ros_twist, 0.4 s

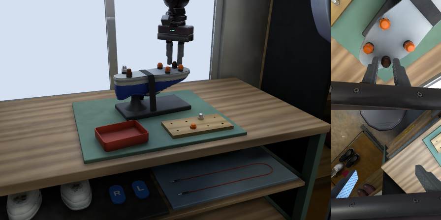R 307 5 380, 0 0 -100, 0 100 0, 110. L 465 477 166, 0 0 -100, 20 98 0, 26. Base. Camera -504 235 406, 89 25 -39, 28 -96 1

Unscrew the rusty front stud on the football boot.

right_twist: {linear: {x: 0.000, y: 0.000, z: 0.000}, angular: {x: 0.00, y: 0.00, z: 0.00}}
right_gripper: {position: 0.110}
left_twist: {linear: {x: 0.001, y: 0.001, z: 0.001}, angular: {x: -0.01, y: 0.00, z: -2.23}}
left_gripper: {position: 0.026}
cmd_vel: {linear: {x: 0.000, y: 0.000}, angular: {z: 0.000}}
